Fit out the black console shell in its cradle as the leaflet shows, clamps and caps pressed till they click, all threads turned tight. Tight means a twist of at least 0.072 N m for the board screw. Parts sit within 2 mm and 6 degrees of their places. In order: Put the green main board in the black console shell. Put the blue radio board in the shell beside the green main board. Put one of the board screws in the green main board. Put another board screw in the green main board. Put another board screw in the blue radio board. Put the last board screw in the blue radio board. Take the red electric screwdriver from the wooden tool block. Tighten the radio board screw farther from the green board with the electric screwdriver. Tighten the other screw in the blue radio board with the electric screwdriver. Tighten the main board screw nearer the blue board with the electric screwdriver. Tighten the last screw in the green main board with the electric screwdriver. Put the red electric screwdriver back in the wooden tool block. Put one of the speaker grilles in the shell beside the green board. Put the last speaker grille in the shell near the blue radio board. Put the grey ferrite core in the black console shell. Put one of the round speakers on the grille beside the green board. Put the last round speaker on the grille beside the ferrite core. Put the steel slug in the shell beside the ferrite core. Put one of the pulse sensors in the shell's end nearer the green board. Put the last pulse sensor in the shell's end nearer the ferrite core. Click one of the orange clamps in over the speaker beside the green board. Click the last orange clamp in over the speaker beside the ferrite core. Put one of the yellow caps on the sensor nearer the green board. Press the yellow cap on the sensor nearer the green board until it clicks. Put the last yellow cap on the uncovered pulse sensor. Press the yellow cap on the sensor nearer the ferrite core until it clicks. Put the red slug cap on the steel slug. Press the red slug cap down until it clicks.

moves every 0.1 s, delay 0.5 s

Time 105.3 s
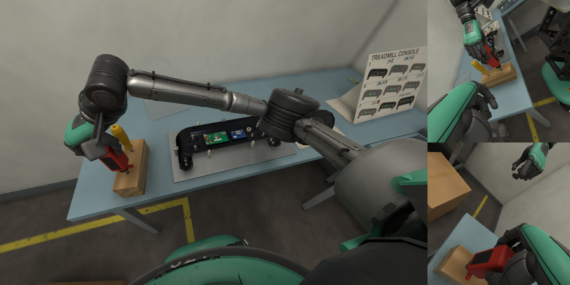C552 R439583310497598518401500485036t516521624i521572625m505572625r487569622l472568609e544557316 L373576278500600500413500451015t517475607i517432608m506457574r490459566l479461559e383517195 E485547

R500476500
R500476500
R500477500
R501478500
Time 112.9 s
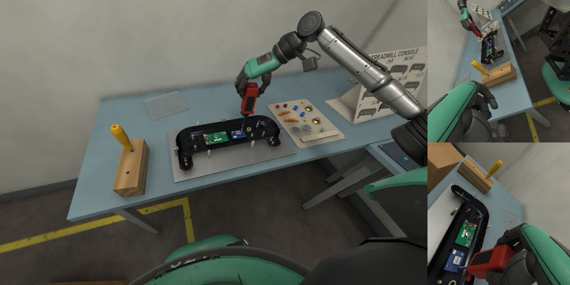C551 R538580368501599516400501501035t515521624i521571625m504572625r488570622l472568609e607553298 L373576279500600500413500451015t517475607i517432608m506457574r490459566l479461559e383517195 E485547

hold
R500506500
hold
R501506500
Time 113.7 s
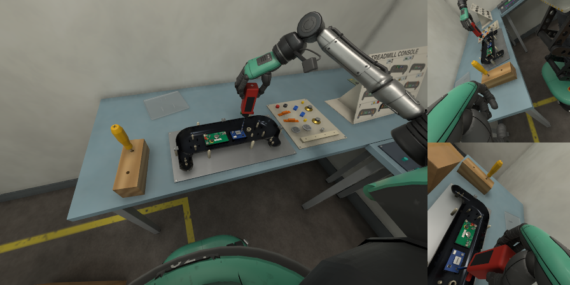C551 R538580368501599516400501501035t515521624i521571625m504572625r488570622l472568609e607553298 L373576279500600500413500451015t517475607i517432608m506457574r490459566l479461559e383517195 E485547

hold
hold
hold
R500506500
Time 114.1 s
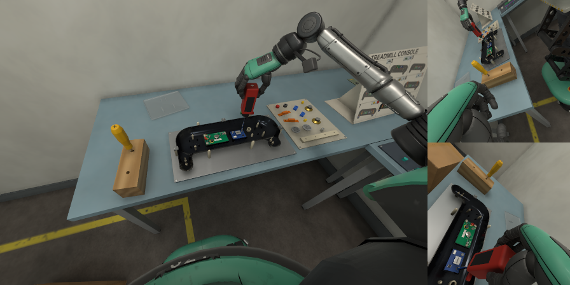C551 R538580368501599516400501501035t515521624i521571625m504572625r488570622l472568609e607553298 L373576279500600500413500451015t517475607i517432608m506457574r490459566l479461559e383517195 E485547

Rt504542483r500493498
R501506500
hold
R501506500
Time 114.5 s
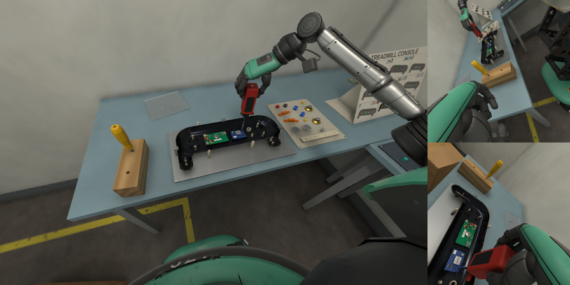C551 R538581368501599516400501501035t515521624i521571625m504572625r488570622l472568609e607553298 L373576279500600500413500451015t517475607i517432608m506457574r490459566l479461559e383517195 E485547

hold
hold
R501507500
hold
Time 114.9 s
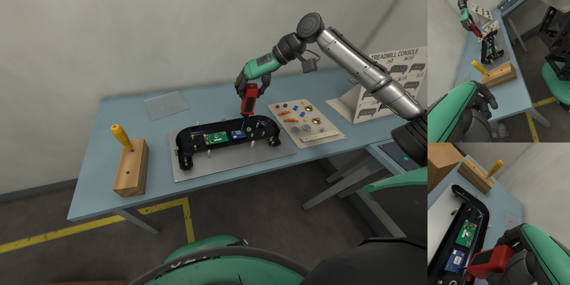C551 R538581368501599516400501501035t515521624i521571625m504572625r488569622l472568609e607553298 L373576279500600500413500451015t517475607i517432608m506457574r490459566l479461559e383517195 E485547

hold
hold
hold
hold
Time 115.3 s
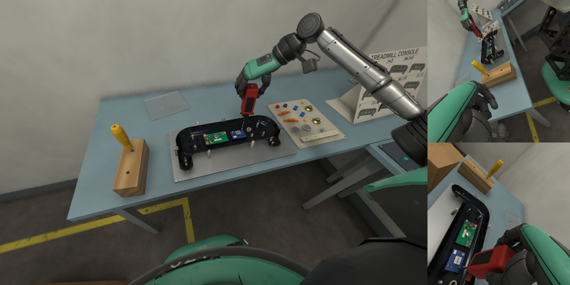C551 R538581368501599516400501501035t515521624i521571625m504572625r488569622l472568609e607553298 L373576279500600500413500451015t517475607i517432608m506457574r490459566l479461559e383517195 E485547

hold
hold
hold
hold
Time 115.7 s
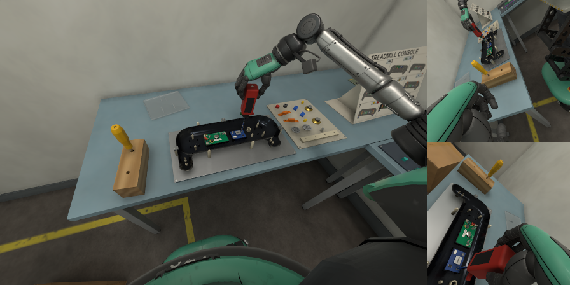C551 R538581368501599516400501501035t515521624i521571625m504572625r488569621l472568609e607553298 L373576279500600500413500451015t517475607i517432608m506457574r490459566l479461559e383517195 E485547

Rt509542483i498478493
Rt512543483i498480494r501492498
R501505501t516544483r501492498
hold
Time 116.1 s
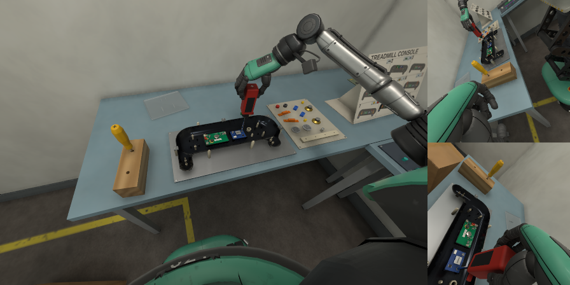C551 R538581368501599516400501500036t512521624i522570625m505572625r488570622l472568609e607553298 L373576279500600500413500451015t517475607i517432608m506457574r490459566l479461559e383517195 E485547

Rt520545482i499484495m499487496r501492498
hold
Rt521546482r500493498
Rt522546482
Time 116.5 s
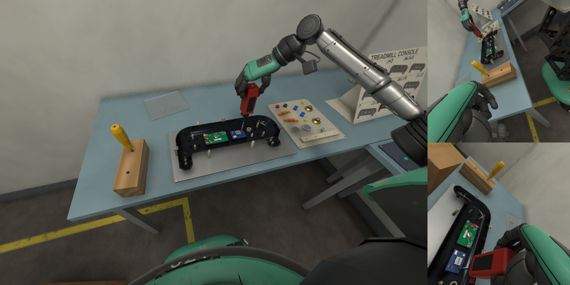C551 R538581368500599516400500499035t505519623i521567624m505571625r488572622l472568609e607553298 L373576279500600500413500451015t517475607i517432608m506457574r490459566l479461559e383517195 E485547

R501505501
Rt523546481i499483495
hold
R501504501
R501501501
R501497501500503499500
R501497501
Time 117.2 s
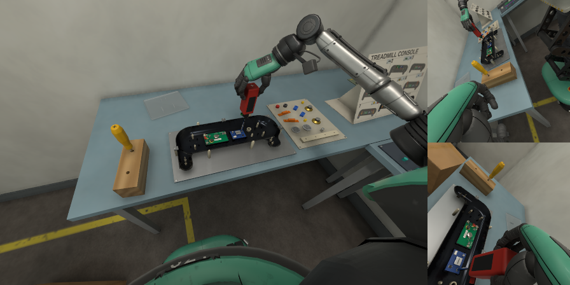C551 R538581368500599516400500498035t506519624i521567624m505572625r488572621l472568609e607553298 L373576279500600500413500451015t517475607i517432608m506457574r490459566l479461559e383517195 E485547

hold
Rt521546481i498481494
hold
R501497500500502500500
R501497500500498500500
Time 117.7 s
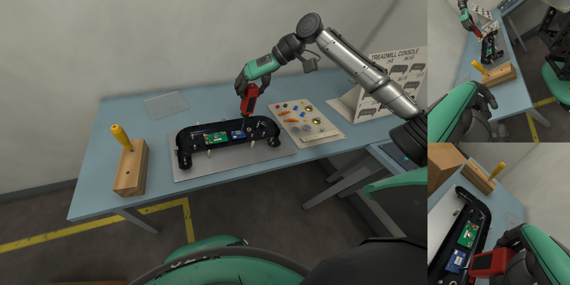C552 R538581367501599516400501497036t509519624i522568625m505572625r488572621l472568609e607553298 L373576278500600500413500451015t517475607i517432608m506457574r490459566l479461559e383517195 E485547

R501498500501493500500
R501498500501490500500
R502498500500489500500
R502498499500490500500t517545480i498478492m499486495
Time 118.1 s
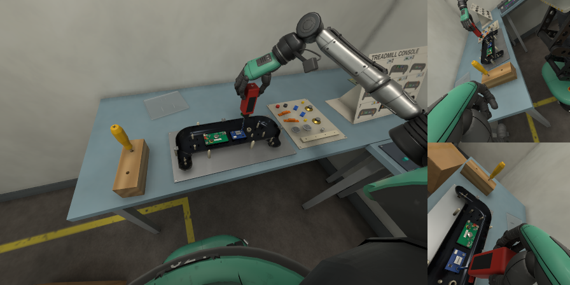C552 R538581367501599515400501497036t509519624i522568625m505572625r488571621l472568609e607553298 L373576278500600500413500451015t517475607i517432608m506457574r490459566l479461559e383517195 E485547

R501498499501491500500
R500497499t513543481i499476492
R500495499500500500500
R500493499t510542482m500487496r500496499
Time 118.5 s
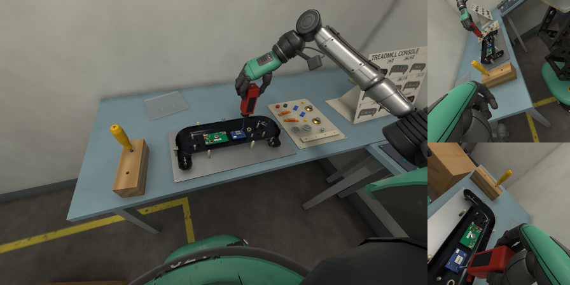C552 R538581368498599516402501483036t515520624i521570625m505572625r488570621l472568609e605554299 L373576278500600500413500451015t517475607i517432608m506457574r490459566l479461559e383517195 E485547

R500490499e501494502
R500487499t508542482i499475492e501493502
R498484498t500542483e500494502
R487480494e497496503
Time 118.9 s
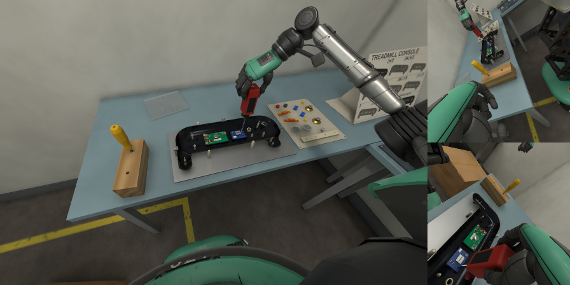C552 R539581368497599515405501470035t520521624i521572625m504571625r488568621l472568609e602554302 L373576278500600500413500451015t517475607i517432608m506457574r490459566l479461559e383517195 E485547

R475478490502502501500e494497506
R475493488e494501504
R481509493e496505502
R491508498500500500500
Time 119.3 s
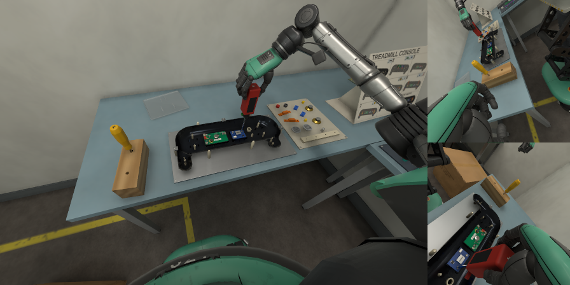C552 R539580367497599514405502470035t521522624i521572626m504572626r488568621l472568609e602553301 L373576278500600499413500451015t517475607i517432608m506457574r490459566l479461559e383517194 E485547

hold
hold
hold
hold
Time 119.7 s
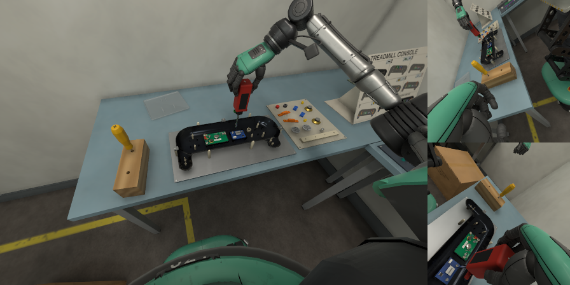C551 R530575365497599517404501472035t519522624i520572626m503571625r487567621l472568609e600553305 L373576279500600500413500451015t517475607i517432608m506457574r490459566l479461559e383517196 E485547

hold
R500503500500499500500
R500507500
R500506500
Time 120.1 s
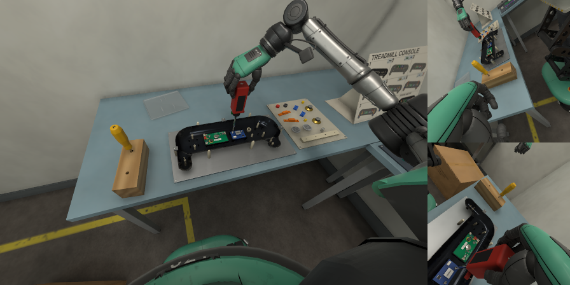C552 R528577364496599516404501472035t519522624i520572626m503571625r487567621l472568609e599553304 L373575278500600500413500451015t517475607i517432608m506457574r490459566l479461559e383517195 E485547

R500503500
R500503500
R500504499t500541483i500475492r501497500
R500505499
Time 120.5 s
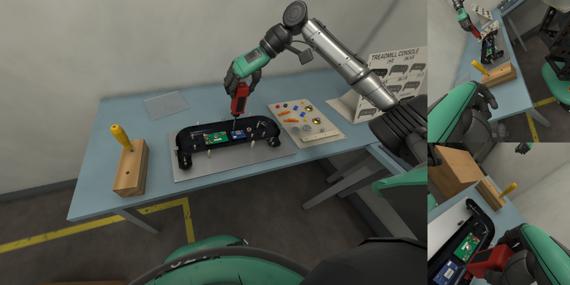C552 R528579364496599516404501471035t519522624i520572626m503571625r487567621l472568609e600554304 L373576278500600500413500451015t517475607i517432608m506457574r490459566l479461559e383517195 E485547

R501506500
hold
Rm501487496r501495499
R501506500
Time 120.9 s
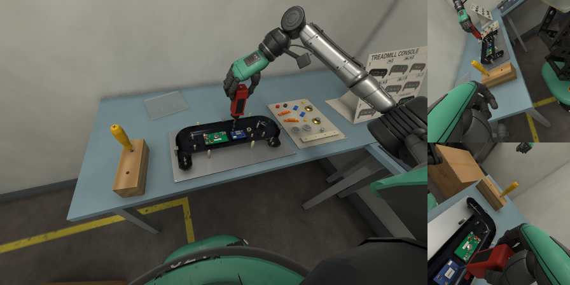C552 R528580365496598517404501471035t519522624i521572626m503571625r487567621l472568609e600554304 L373576279500600500413500451015t517475607i517432608m506457574r490459566l479461559e383517195 E485547

hold
R501506500
hold
hold
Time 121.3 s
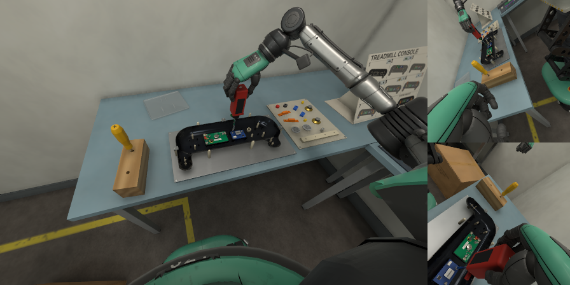C551 R528580365496598517404501471035t518522624i521572626m503572625r487568621l472568609e600554304 L373576279500600500413500451015t517475607i517432608m506457574r490459566l479461559e383517195 E485547

R501506500
hold
R501506500
Rt503541483
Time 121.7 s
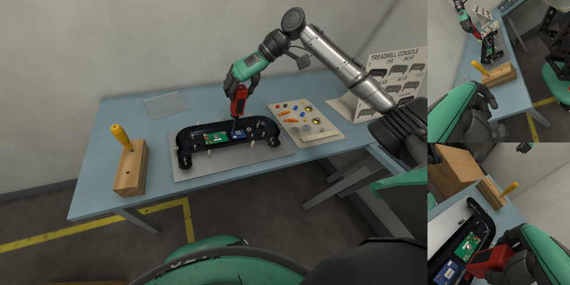C551 R528580365496598517404501471035t518522624i522572626m504572626r487568621l472568609e600554304 L373576279500600500413500451015t517475607i517432608m506457574r490459566l479461559e383517195 E485547

hold
hold
R501506500
hold
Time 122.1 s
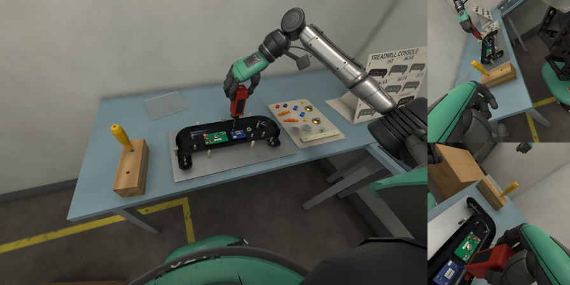C551 R528580365496598517404501471035t518522624i522572626m504572626r487568621l472568609e600555304 L373576279500600500413500451015t517475607i517432608m506457574r490459566l479461559e383517195 E485547

hold
hold
R501506500
hold
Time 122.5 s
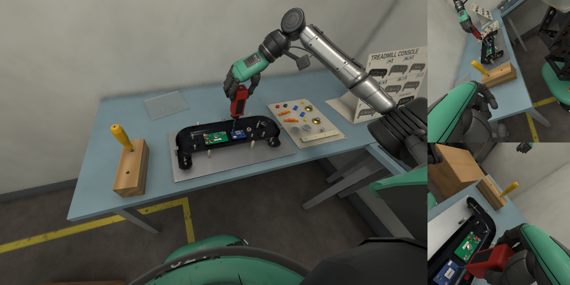C552 R528580365496598517404501471035t519522624i522572626m504572626r487567621l472568609e600555304 L373576279500600500413500451015t517475607i517432608m506457574r490459566l479461559e383517195 E485547

R501506500
hold
R501507500
hold
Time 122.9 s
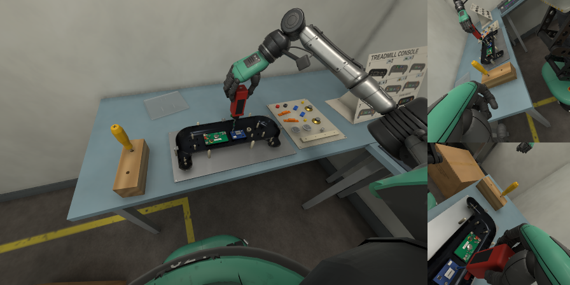C552 R528580365496598517404501471035t519522624i522572626m504572626r487567621l472568609e600555304 L373576279500600500413500451015t517475607i517432608m506457574r490459566l479461559e383517195 E485547

hold
hold
hold
hold
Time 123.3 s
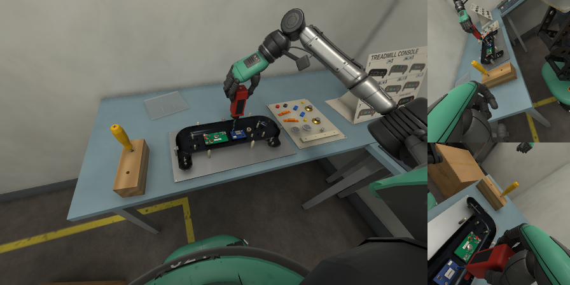C551 R528580365496598517404501471035t519522624i522572626m504572626r487567621l472568609e600555304 L373576279500600500413500451015t517475607i517432608m506457574r490459566l479461559e383517195 E485547

hold
hold
hold
R500507500
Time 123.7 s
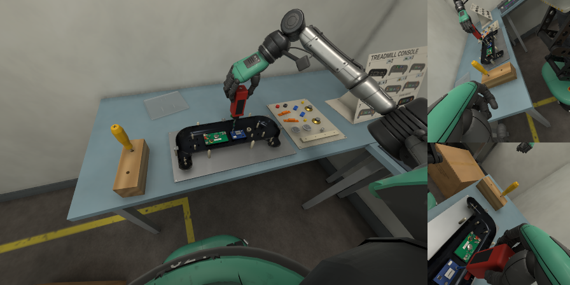C551 R528581365496598517404501471035t519522624i522572626m504572626r487567621l472568609e600555303 L373576279500600500413500451015t517475607i517432608m506457574r490459566l479461559e383517195 E485547

hold
hold
hold
R501507501
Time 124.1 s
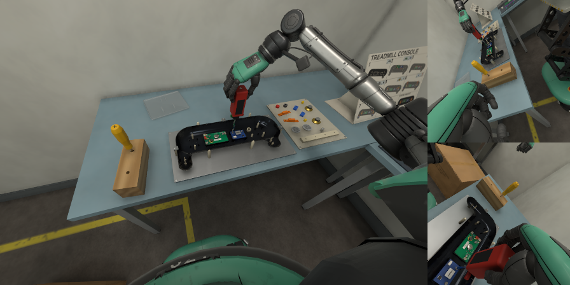C551 R528581365496598517404501471035t519522624i522572626m504572626r487567621l472568609e600555303 L373576279500600500413500451015t517475607i517432608m506457574r490459566l479461559e383517195 E485547

hold
hold
hold
hold
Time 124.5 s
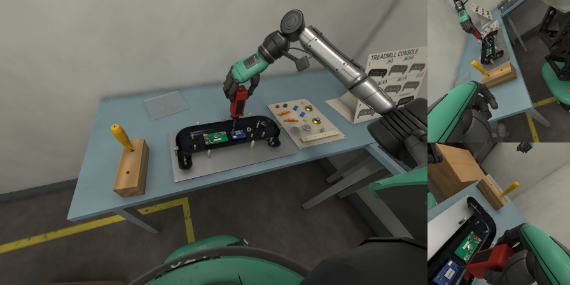C551 R528581365496598517404501471035t519522624i522572626m504572626r487567621l472568609e600555304 L373576279500600500413500451015t517475607i517432608m506457574r490459566l479461559e383517195 E485547

hold
Rt505542483r501494498
hold
hold
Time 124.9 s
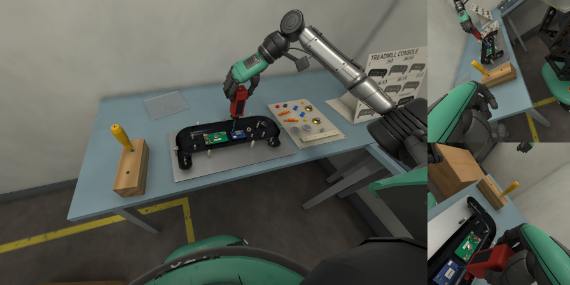C551 R528581365496598517404501471035t518522624i522572626m504572626r487568621l472568609e600555304 L373576279500600500413500451015t517475607i517432608m506457574r490459566l479461559e383517195 E485547

Rt509542482i498477493r501494498
Rt512543482i498479494
Rt516544482
Rt519545481i498482494r501494498
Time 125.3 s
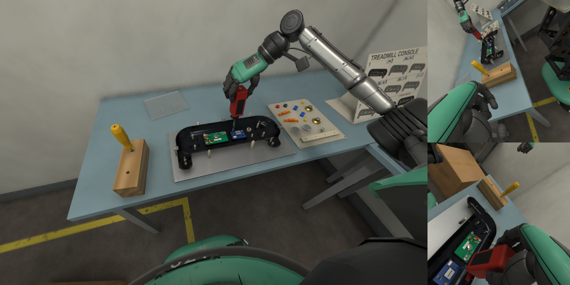C551 R528581365495598517405501470036t515521624i522571625m504572626r487569621l472568609e600555304 L373576279500600500413500451015t517475607i517432608m506457574r490459566l479461559e383517195 E485547

Rt520545481
Rt521545481
hold
hold
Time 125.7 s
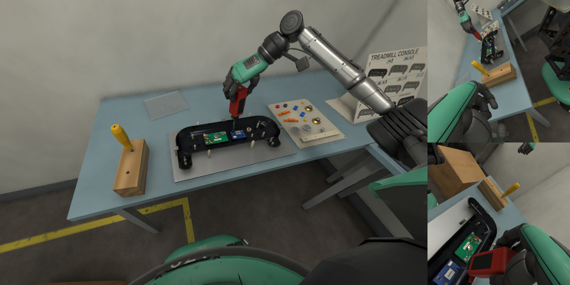C551 R528581365495598517405500469036t508520624i522568625m505573625r487570621l472568609e600555304 L373576279500600500413500451015t517475607i517432608m506457574r490459566l479461559e383517195 E485547

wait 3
R502502501
R502498501
R501498501
R501498500
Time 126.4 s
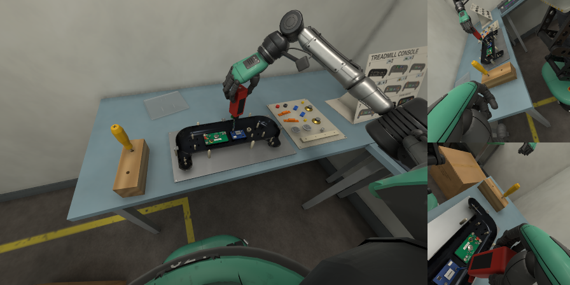C551 R528581365495598517405501468036t510520624i522568625m505573625r487570621l472568609e599555304 L373576279500600500413500451015t517475607i517432608m506457574r490459566l479461559e383517195 E485547

hold
hold
R501498500501498500500
R502498500501492500500
R502498500500490500500t519545480i497480494m498486496r500494499
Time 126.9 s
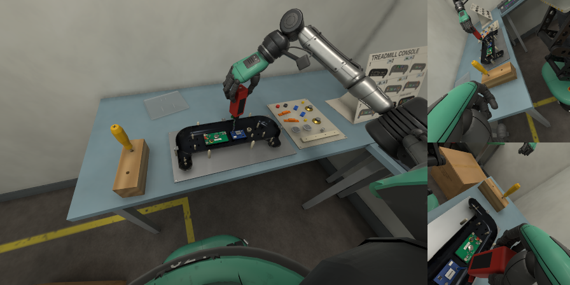C552 R528581364496599516405501468036t510520624i523569625m505573625r488570621l472568609e599555304 L373576278500600500413500451015t517475607i517432608m506457574r490459566l479461559e383517195 E485547

R501498500500490499500
R501498500500490499500
R501498500500491500500
R501497499500495500500t513543481i499476493m500487496r501495499
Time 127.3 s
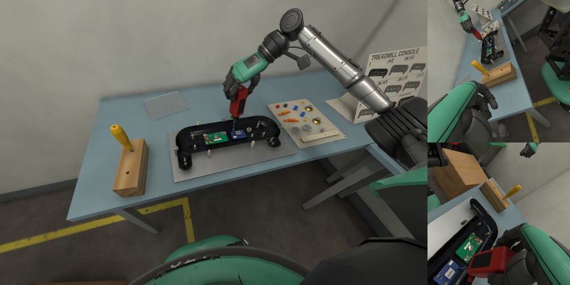C552 R528581365494599516407501464036t512520624i523570625m505573625r488570621l472568609e599555304 L373576278500600500413500451015t517475607i517432608m506457574r490459566l479461559e383517195 E485547

R501496499
R501493499
R500491499
R500487500
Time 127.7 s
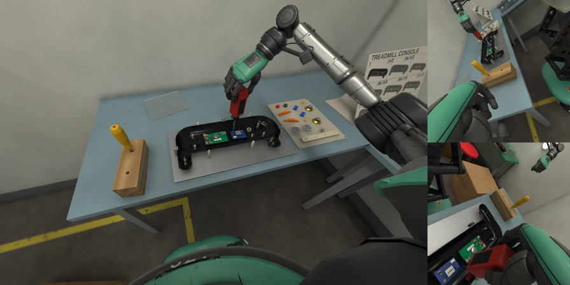C552 R529581365492599514415501447035t519521624i520572626m503572625r487568621l472568609e595555307 L373576278500600500413500451015t517475607i517432608m506457574r490459566l479461559e383517195 E485547

R498484499
R486481496t499540483i500474492m502486495
R474478493
R472483491
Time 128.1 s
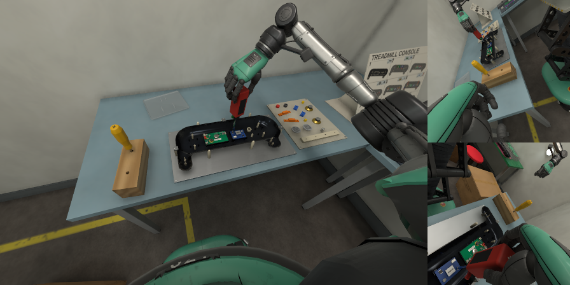C552 R529580364492599514417501444035t521522624i520573626m503572626r487567621l472568609e593554308 L373576278500600500413500451015t517475607i517432608m506457574r490459566l479461559e383517194 E485547

R479502492e494500503
R489508498
hold
hold
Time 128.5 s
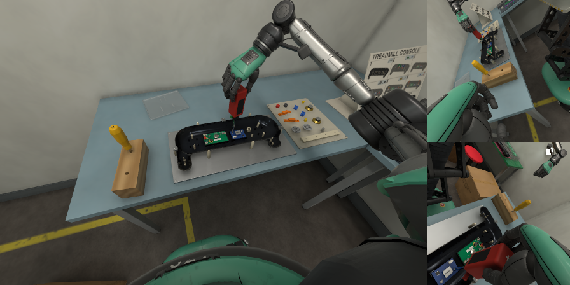C552 R525578364491599514417501444035t523522624i521573626m503572626r487565621l472568609e591554308 L373575278500600499413500451015t517475607i517432608m506457574r490459566l479461559e383517194 E485547

hold
hold
hold
R500499499
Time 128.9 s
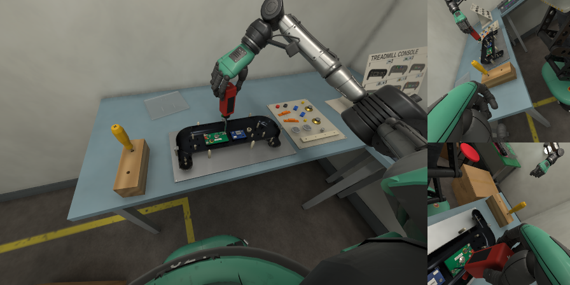C552 R518577363492599515416501445035t522522624i522573626m504572626r487565620l472568609e589553311 L373576278500600500413500451015t517475607i517432608m506457574r490459566l479461559e383517195 E485547

R500500499
hold
hold
R500498499
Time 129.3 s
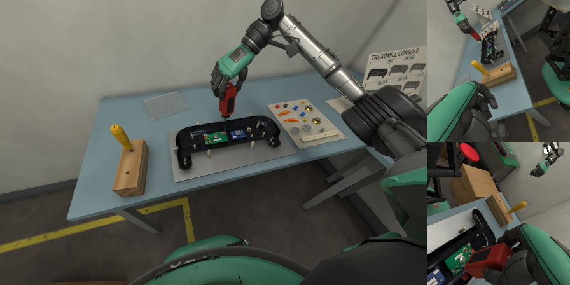C552 R518577363492599514416501445035t522522624i522573626m504572626r487565620l472568609e588553311 L373576278500600500413500451015t517475607i517432608m506457574r490459566l479461559e383517195 E485547

hold
R500499500
R500500502500500502500
R500500503500500503500
R501500502t500541483r501497500
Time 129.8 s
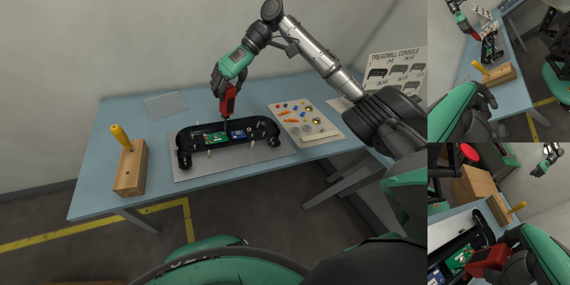C552 R518577363492599514416501445035t522522624i522573626m504572626r487565620l472568609e588554311 L373576278500600500413500451015t517475607i517432608m506457574r490459566l479461559e383517195 E485547

R501500500500500501500
hold
hold
Rr500496499
R500499500
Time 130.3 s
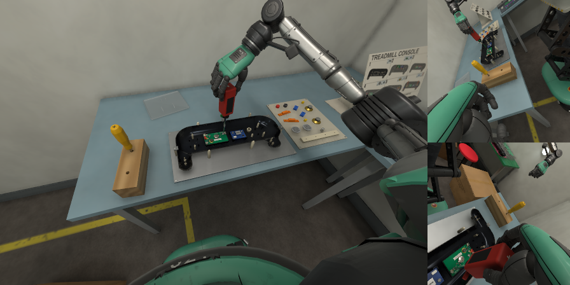C552 R518577364489598514416499445035t522522624i522573626m504572626r487565620l472568609e588554310 L373576278500600500413500451015t517475607i517432608m506457574r490459566l479461559e383517195 E485547

hold
R499499500
R499500501
hold
R500501500
R500502499
R500502499
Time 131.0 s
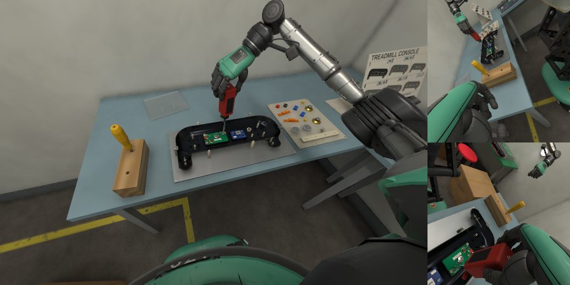C552 R518578364489598514416498445035t523522624i522573626m504572626r487565621l472568609e589554310 L373576278500600500413500451015t517475607i517432608m506457574r490459566l479461559e383517195 E485547

R500503500
R500503500
R500504500
R500505500
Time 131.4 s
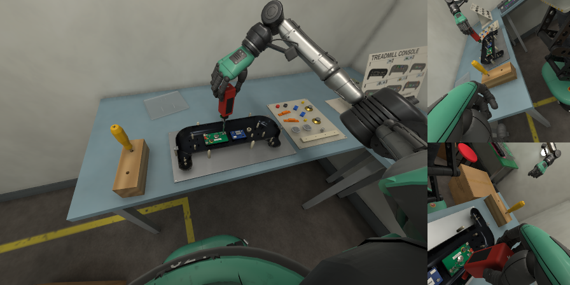C552 R517579364489598514416498445035t523522624i522573626m504572626r487565621l472568609e588554310 L373576278500600500413500451015t517475607i517432608m506457574r490459566l479461559e383517195 E485547

Rt500541483m500487496r501496499
hold
hold
hold
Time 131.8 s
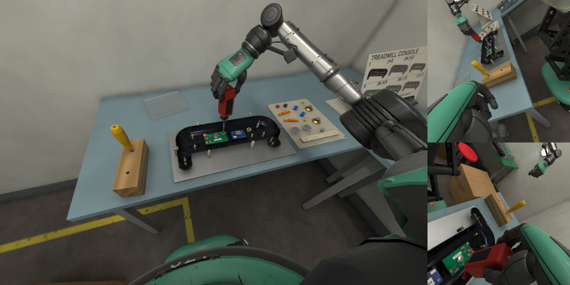C552 R517580364488598515416498445035t523522624i522573626m504572626r487565621l472568609e588555310 L373576279500600500413500451015t517475607i517432608m506457574r490459566l479461559e383517195 E485547

hold
R500505500
hold
hold
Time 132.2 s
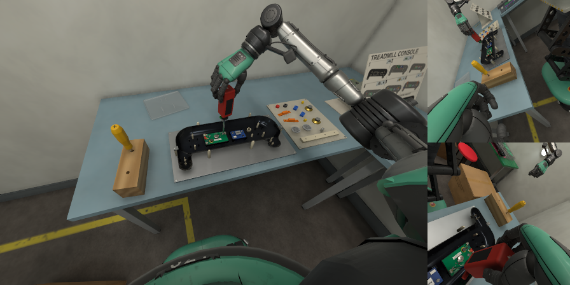C552 R517580364488598515416498445035t523523624i522573626m503572626r487564621l472568609e588555310 L373576279500600500413500451015t517475607i517432608m506457574r490459566l479461559e383517195 E485547

R501505501
hold
hold
R500506500
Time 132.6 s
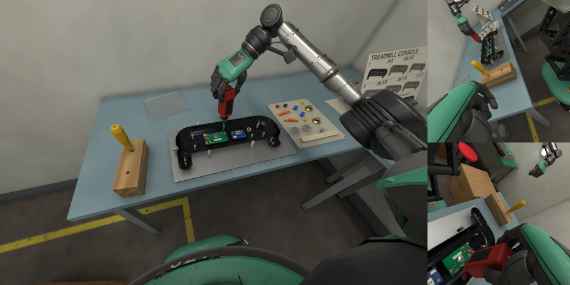C552 R517580364488598515416498445035t523523624i522573626m503572626r487564621l472568609e588555310 L373576279500600500413500451015t517475607i517432608m506457574r490459566l479461559e383517195 E485547

hold
hold
hold
hold
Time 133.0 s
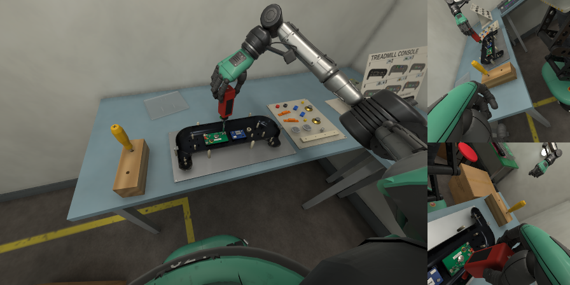C552 R517580364488598515416498445035t523523624i522573626m503572626r487564621l472568609e588555310 L373576279500600500413500451015t517475607i517432608m506457574r490459566l479461559e383517195 E485547

hold
hold
hold
hold
